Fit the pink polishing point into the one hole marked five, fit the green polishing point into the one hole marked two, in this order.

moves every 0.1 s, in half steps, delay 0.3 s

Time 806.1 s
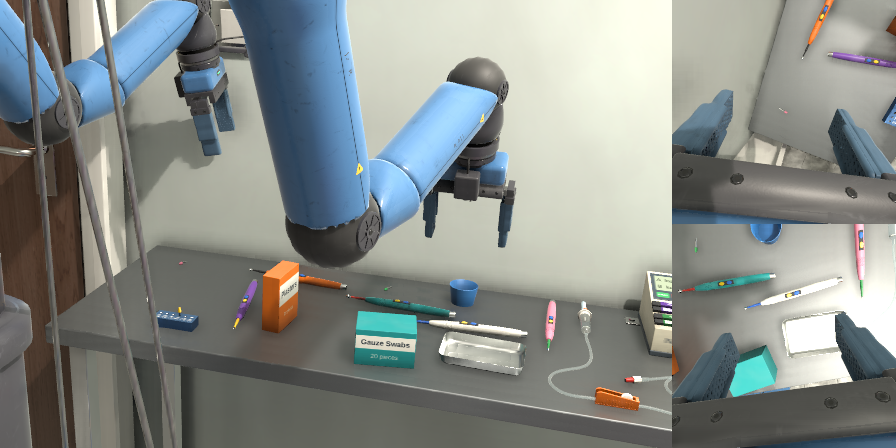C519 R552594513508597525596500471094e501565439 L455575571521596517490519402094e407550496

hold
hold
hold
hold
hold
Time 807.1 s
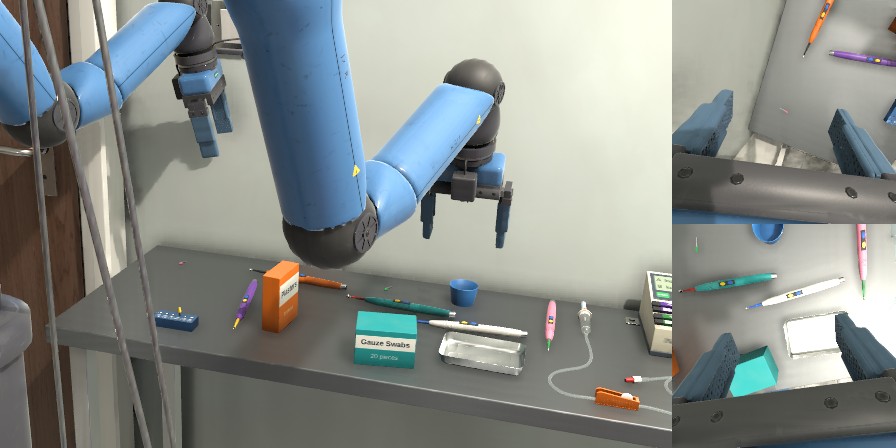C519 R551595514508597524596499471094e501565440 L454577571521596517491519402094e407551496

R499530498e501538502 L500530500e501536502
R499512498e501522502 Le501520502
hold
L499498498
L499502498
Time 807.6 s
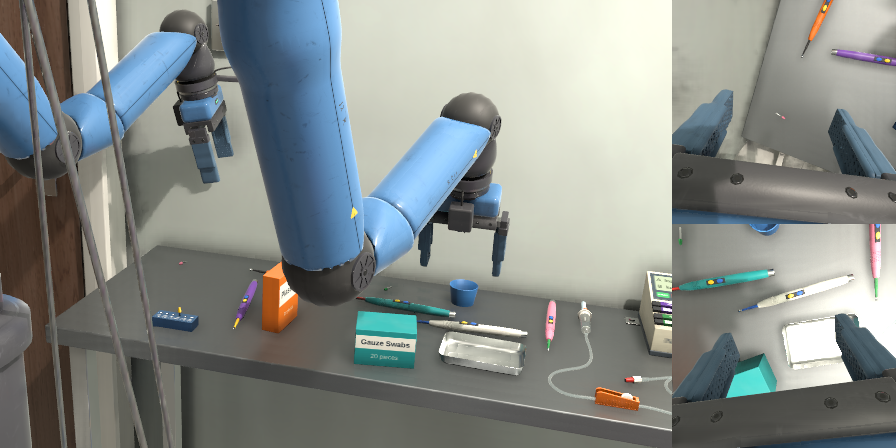C519 R551606514508597524596499471094e501576439 L454588571521596516491519402094e407561496

hold
R500500500500500500460 L500500500500502500460
R496500501500494500460 L500500500504518502460
R487500500501488502460 L500500500508538507460
R469500499504478502500 L499500498513558510500
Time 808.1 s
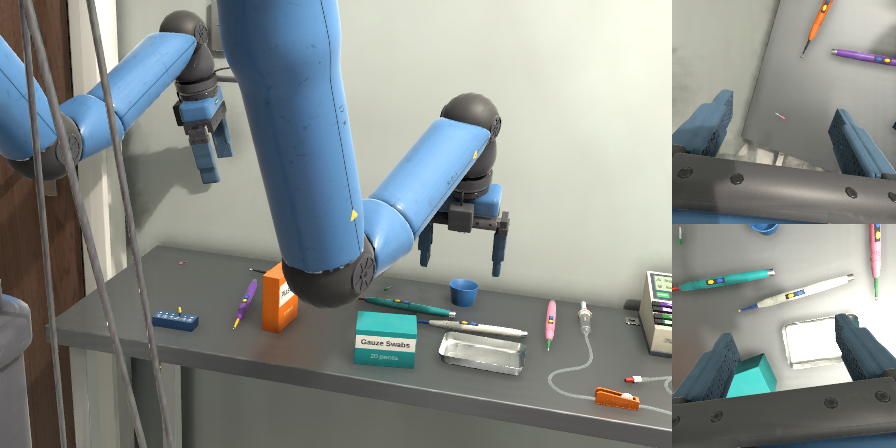C519 R551605514508597524596499471094e501577440 L454587571521596516490519402094e407562496

R452498499507468502460 L499498498517572512500
R439498499507466502460 L499498498518578514460
R434498500507466502460 L500500500518578514460
R432498499508464504471 L500500500517578512465
R432500499510464503500 L500500500515578514500
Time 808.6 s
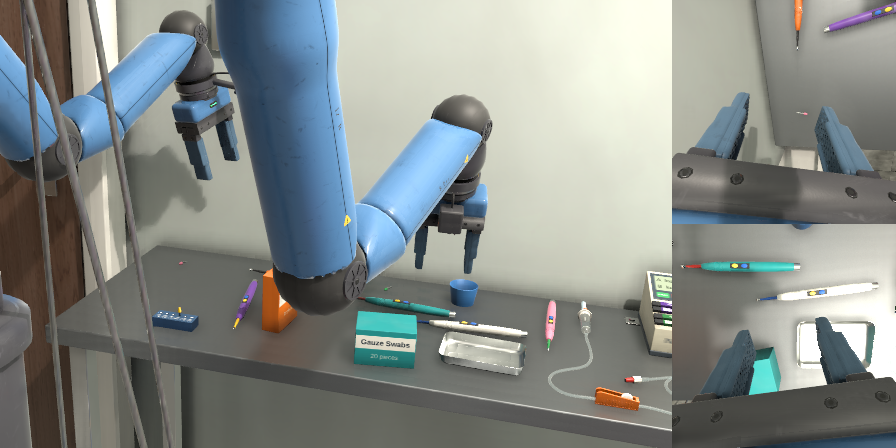C519 R543605514502596529600501491052e499578437 L454587571521596517444526422058e407562496

R430500500511466502500 L500500500514566512500
R430498500511466502500 L500500500512552509500
R432498499511466502500 L496504501506534508500
R432498499513468500500 L492512503502520506500
R432498499514468499500 L486534511500518510500
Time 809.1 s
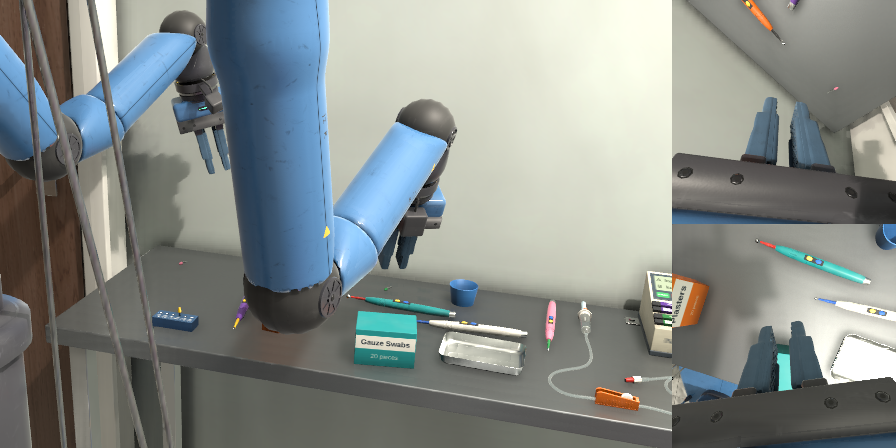C519 R523605514489593535597502524016e492580430 L454588571521596516405524481016e407562496

R432498499514466499500 L475556517500522513500
R430498500514466499500 L469570521498524514500
R431498502514468499500 L464578522498526514500
R432498499516470498500 L463580523497526512500
R432498499519470498500 L464578522497526512500
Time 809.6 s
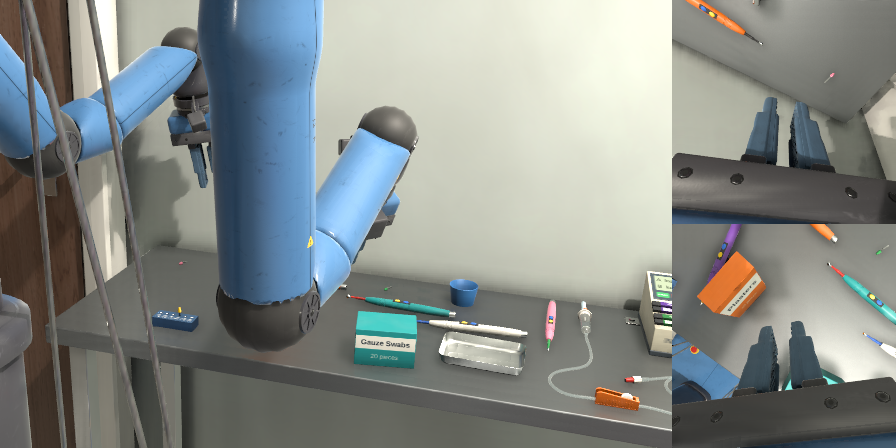C519 R504604514478588542584496554016e487581422 L450597574516598513401515504016e406561497

R432498499519468498500 L467570523497526512500
R432498499519468498500 L470564520497526512500
R433498501520470497500 L480544513497520510500
R432498499522472496500 L489524506498514507500
R436498498522472496500 L495508504
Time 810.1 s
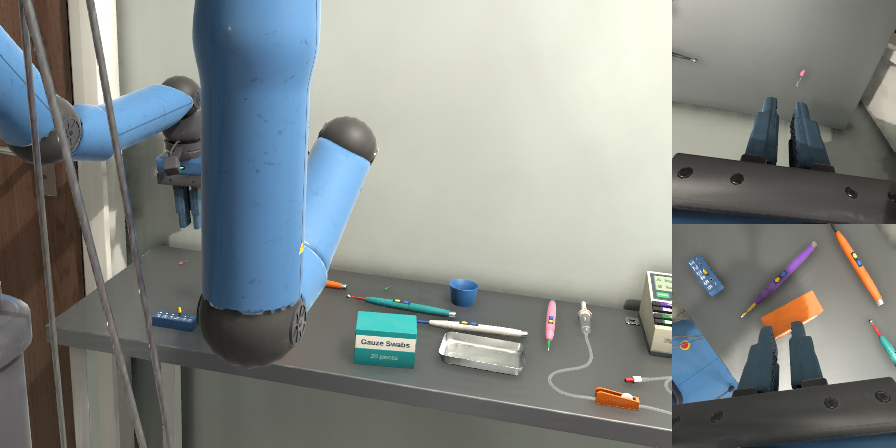C519 R485604514467582547564483575016e484580414 L440619580506600506404504529016e405558502

R443498498521472494500
R462498499518480497500
R480500500512486499500
R491500502
hold
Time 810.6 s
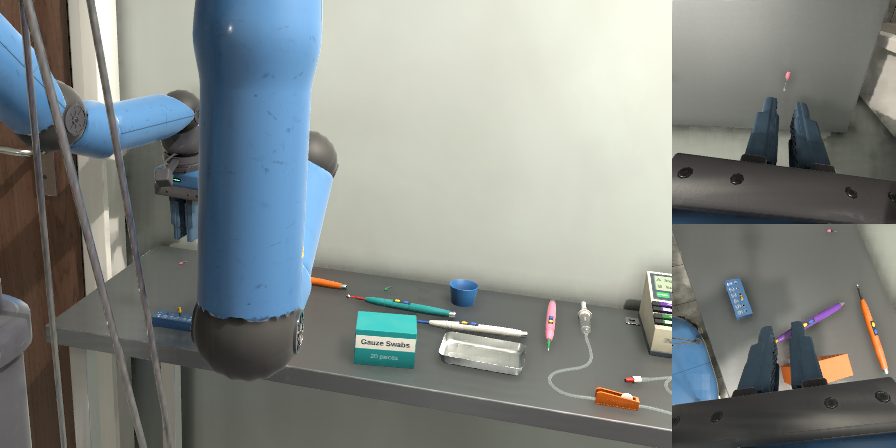C519 R468604514457574552541464584016e483580407 L438624582502600505407500537016e406554506

hold
hold
L500508497500502500500
L500520497
L500536500500502500500
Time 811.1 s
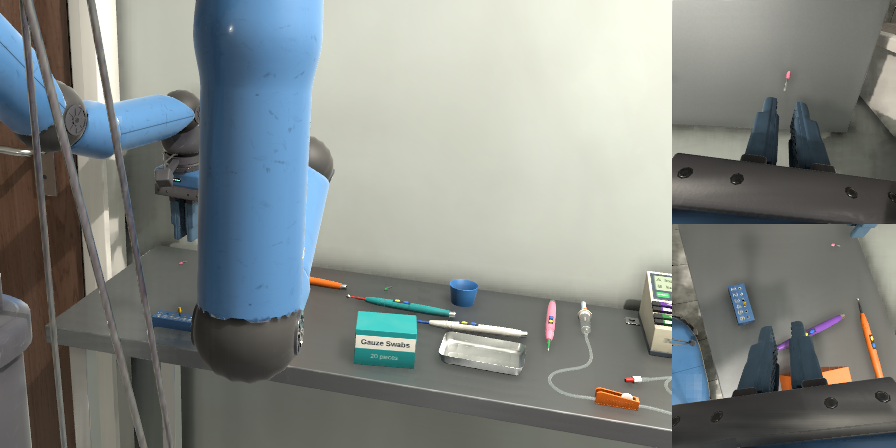C519 R466604514455572553537461584016e483580406 L438624582502600505407500537016e406554506

L501546502500504500500
L500540500
L499526498
L499514498
L499506498
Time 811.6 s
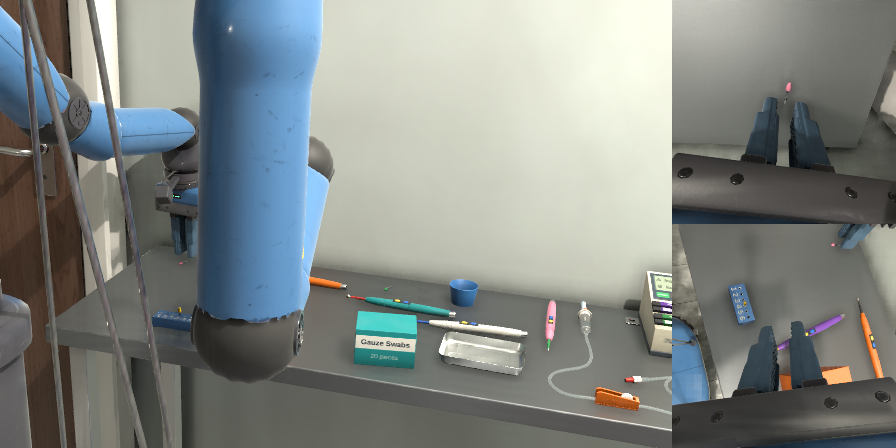C519 R466604514455572553537461584016e483580406 L438632581502600504408500540016e407552508

hold
R500500500
hold
hold
L500504500500500500484
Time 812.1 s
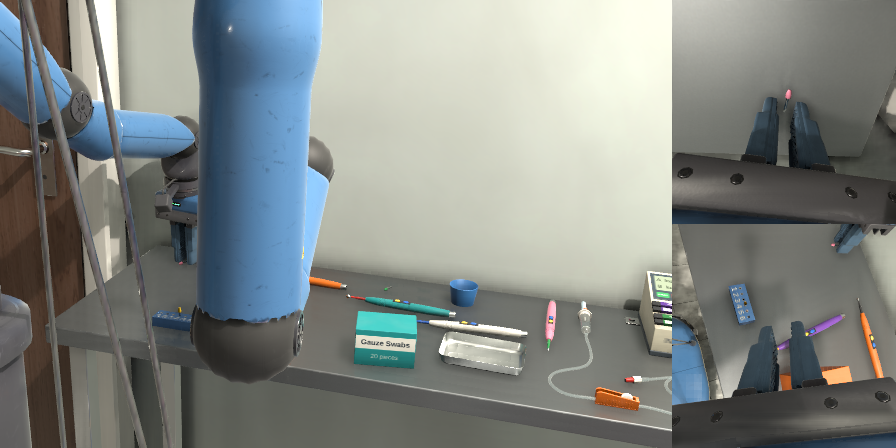C519 R466604514455572553537461584016e483580406 L438635581502600505408500540016e407551509

hold
hold
hold
hold
hold
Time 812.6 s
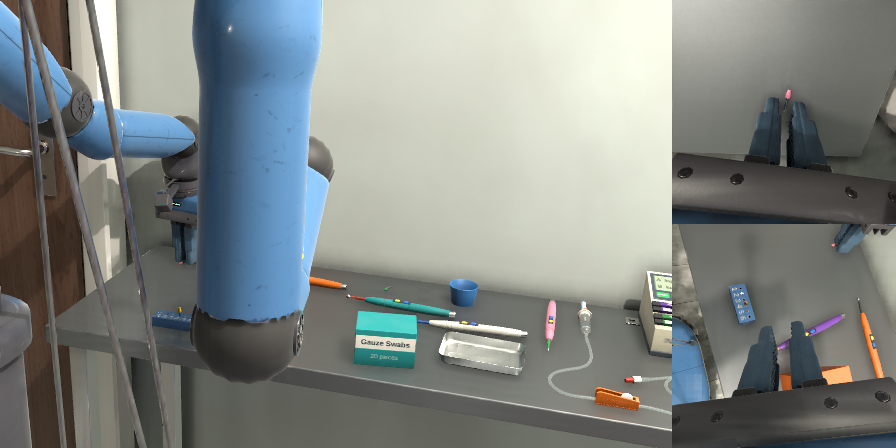C519 R466604514455572553537461584016e483580406 L438635581502600504408500540006e407550509

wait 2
R491498502498496501500 L500494500
R479496506492490503500 L499484498
R460490510488486507500 L500474497500494497500
R447486510486482508500 L501472492500488493500
R456490508488484507500 L503476480499480488500
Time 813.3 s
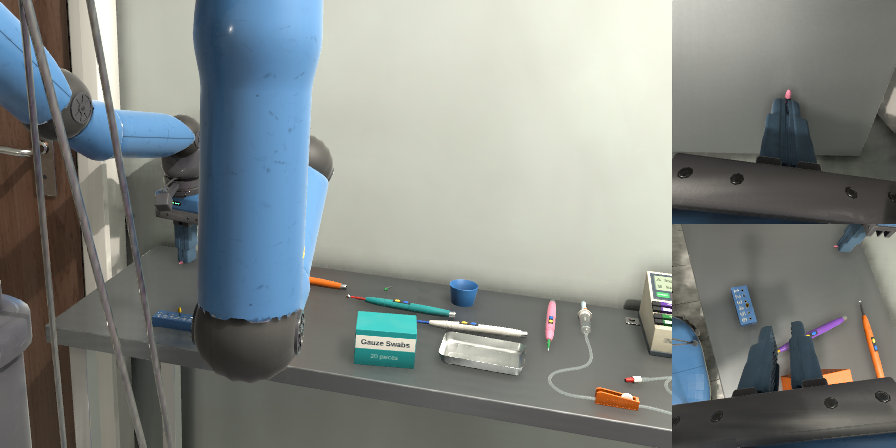C519 R465604514453572551535463586016e484580406 L438634581502600504408500540001e407551509

R474494505492490506500 L503484468496472485500
R487496500495494504500 L506486458495468484500
R497496500 L508482454495468484500
L508482454495468484500
L506484455492468483500
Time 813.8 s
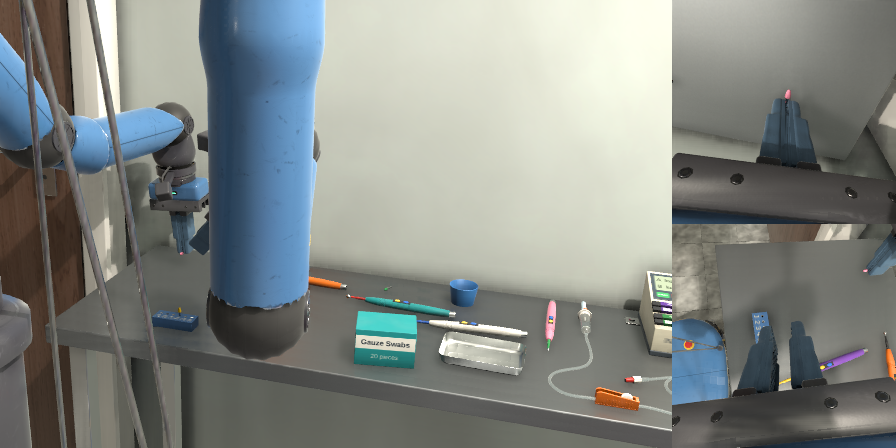C519 R454601517443574537526474593016e485581418 L439628576511599504403510522001e403559501

L506486455491470482500
L506484455492470483500
L506484455491470484500
L508484454488470484500
L507484452487470482500
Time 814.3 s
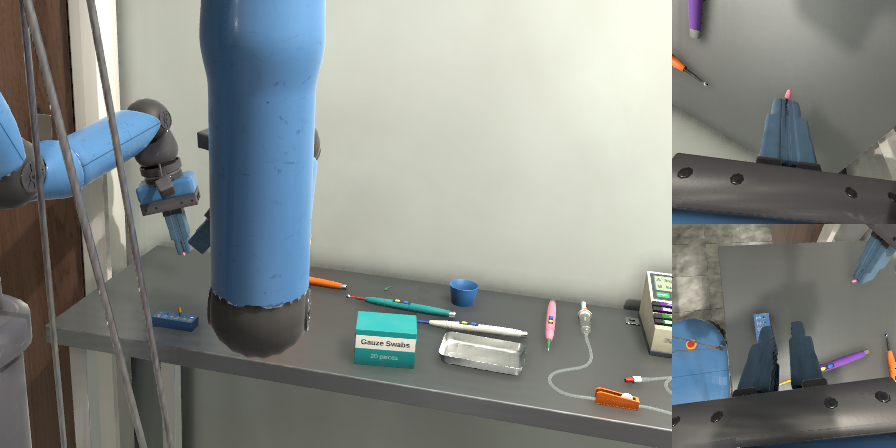C519 R454601517443574536526474593016e485581419 L440623563526597504404526491001e397569488

L506484455487470482500
L506484455485472484500
L506484455485472484500
L508484454485472484500
L508484454484472485500
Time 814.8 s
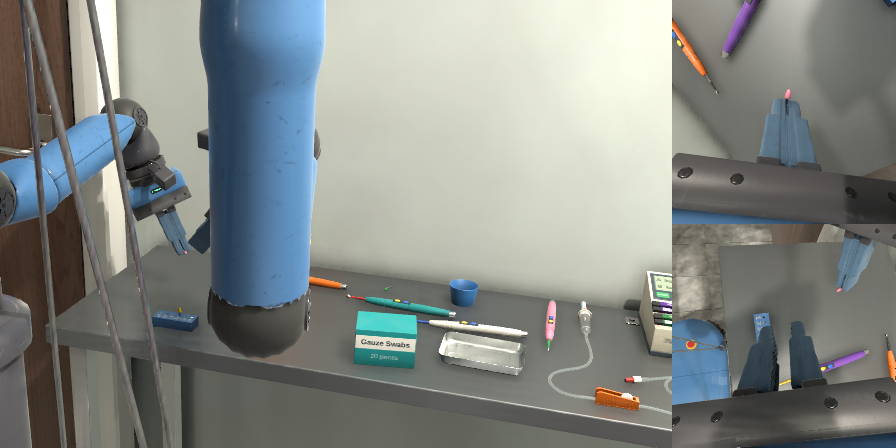C519 R454601517443574536526474593016e485581419 L442618551540592502416537460001e392575476

L506484455482472483500
L506484455482474483500
L506484455482474483500
L506484455481474485500
L506484455481476485500
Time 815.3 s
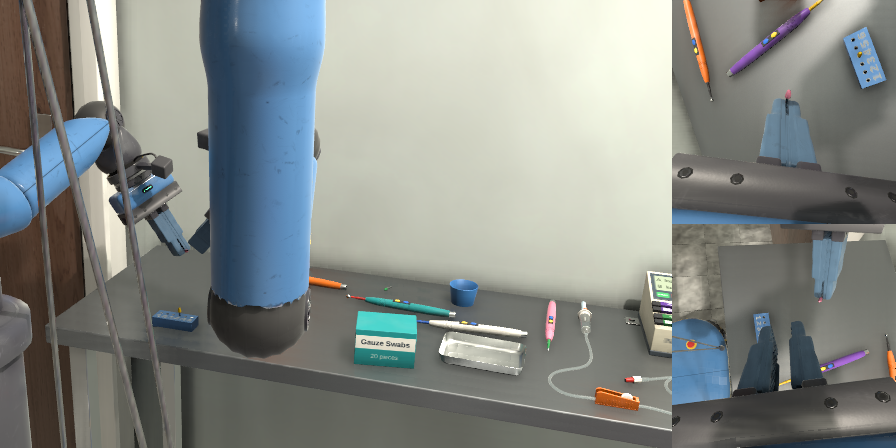C519 R454601517443574536526474593016e485581419 L444614538553585501437541434001e387579464

L506482455479476483500
L506484458478476484500
L505486464479478486500
L505492476483484488500
L503496488488490491500
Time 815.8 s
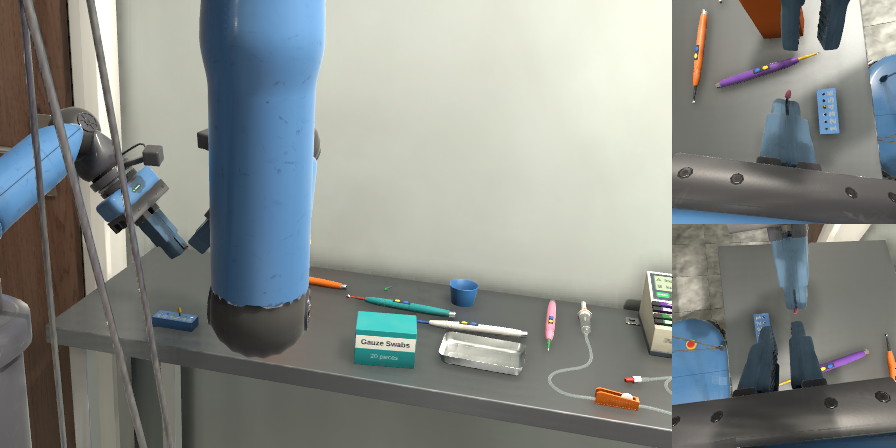C519 R454601517443574536526474593016e485581419 L446609525565576501462534414001e383580452

L501498494
L500500500497498500500
L500500500
hold
hold
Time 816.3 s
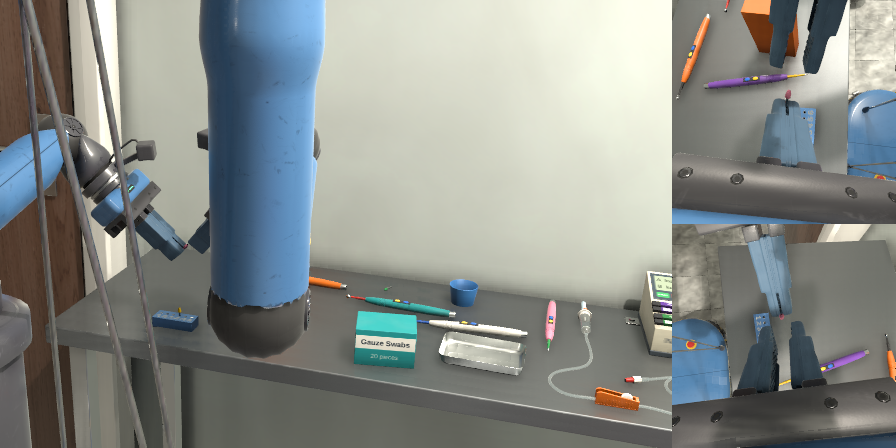C519 R454601517443574536526474593016e485581419 L446607521571571500474526407001e381581446

hold
R498502501
R497504502
R491510504
R488516507
R486518508
R488516507
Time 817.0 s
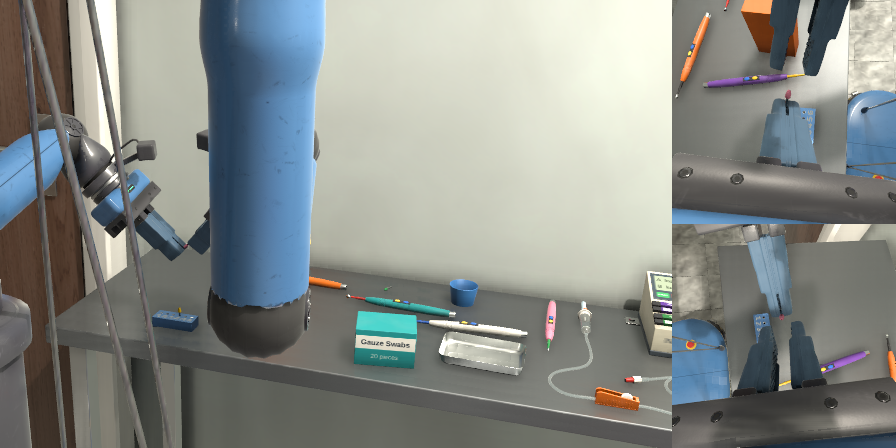C519 R454602517443574536526474593016e485581419 L446607521571571500474525407001e381581446

R491510504
R495504504
R498502501
hold
hold
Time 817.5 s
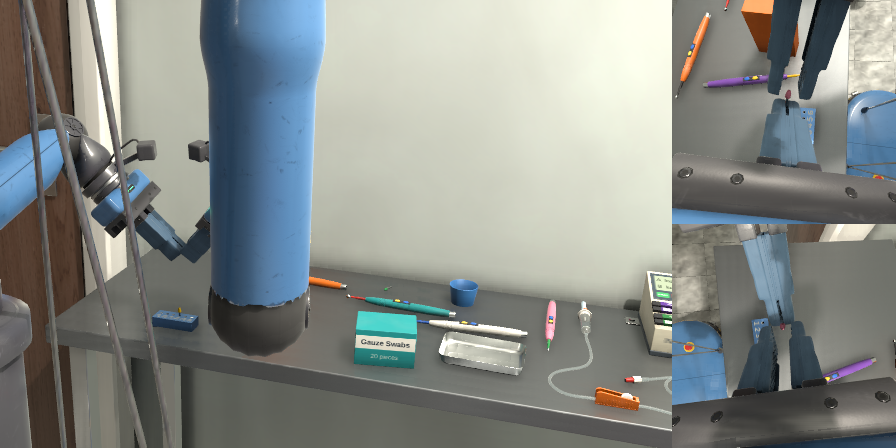C519 R451606519443574536526475593016e485581420 L446608521571571500474525407001e381581446

hold
R500500500498500501484
hold
hold
hold
hold
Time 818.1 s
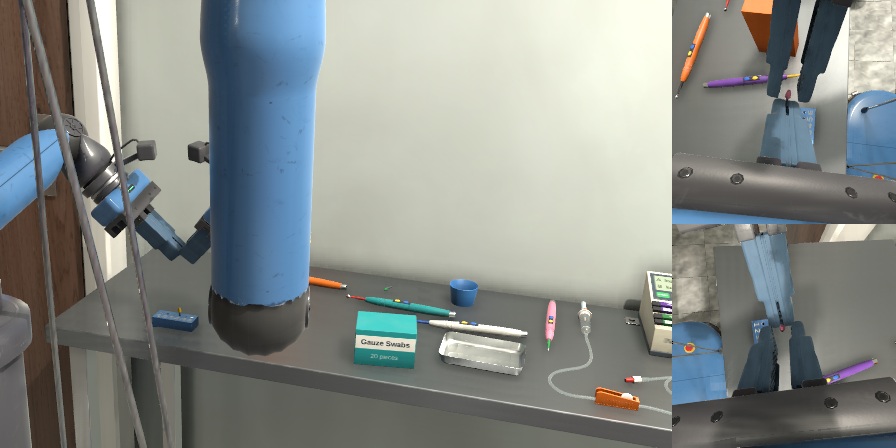C519 R451606519443574535526475593016e485581420 L446607521571571500474525407001e381581446

hold
hold
hold
L500500500500500500515
hold
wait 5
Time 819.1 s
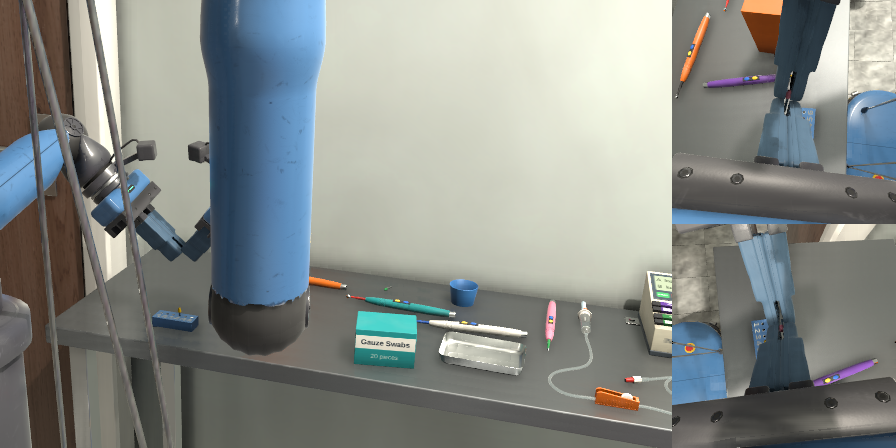C519 R451606519443574535526475593003e485581420 L446608521571571500474525407011e381581446

hold
R505492496 L495506504
R510486493 L489510506
R510490493496500495500 L483510508503498500500
R508496494494500489500 L476508508507494502500
R504508495488502481500 L457498510512490506500
R498522494482502476500 L441488512515488506500
